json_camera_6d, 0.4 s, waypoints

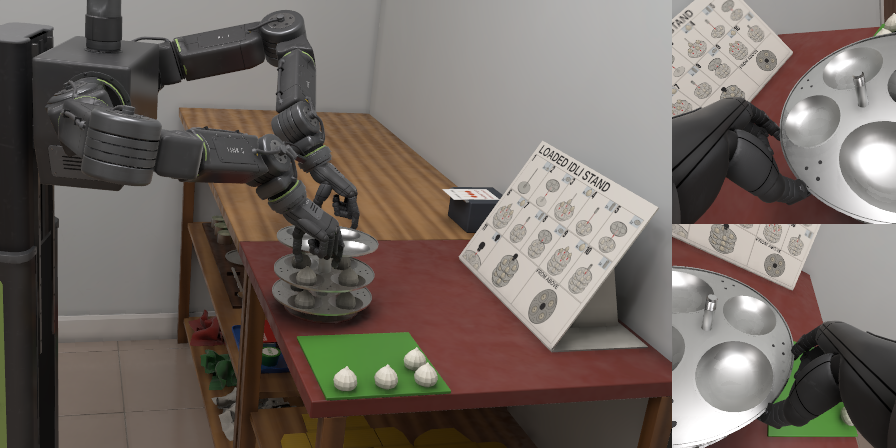R -31 59 1547, -6 87 49, 98 14 -12, 31, tips 13 9 105, 13 69 105, 5 37 62, -8 34 55, -17 33 50. L -3 4 1708, -12 98 18, -98 -14 12, 33, tips 13 -9 105, 11 -73 105, 5 -36 61, -8 -34 54, -17 -33 49. Base. Camera 703, 9 -94 -33
{"right": {"position": [-0.031, 0.059, 1.547], "rotation": [0.170, -0.475, 0.863, 0.983, 0.139, -0.117], "gripper": 0.031, "thumb": [0.013, 0.009, 0.105], "index": [0.013, 0.069, 0.105], "middle": [0.005, 0.037, 0.062], "ring": [-0.008, 0.034, 0.055], "little": [-0.017, 0.033, 0.050]}, "left": {"position": [-0.003, 0.004, 1.708], "rotation": [-0.138, 0.159, -0.978, -0.983, -0.144, 0.115], "gripper": 0.033, "thumb": [0.013, -0.009, 0.105], "index": [0.011, -0.073, 0.105], "middle": [0.005, -0.036, 0.061], "ring": [-0.008, -0.034, 0.054], "little": [-0.017, -0.033, 0.049]}, "base": [0.000, 0.000, 0.000]}

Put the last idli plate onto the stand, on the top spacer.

{"right": {"position": [-0.033, 0.074, 1.553], "rotation": [0.171, -0.475, 0.863, 0.983, 0.138, -0.119], "gripper": 0.031, "thumb": [0.015, 0.010, 0.105], "index": [0.012, 0.070, 0.105], "middle": [0.005, 0.037, 0.062], "ring": [-0.008, 0.034, 0.055], "little": [-0.018, 0.033, 0.050]}, "left": {"position": [-0.005, 0.020, 1.713], "rotation": [-0.142, 0.156, -0.978, -0.982, -0.144, 0.119], "gripper": 0.032, "thumb": [0.013, -0.009, 0.105], "index": [0.013, -0.071, 0.106], "middle": [0.005, -0.036, 0.061], "ring": [-0.008, -0.034, 0.055], "little": [-0.018, -0.033, 0.049]}, "base": [0.000, 0.000, 0.000]}
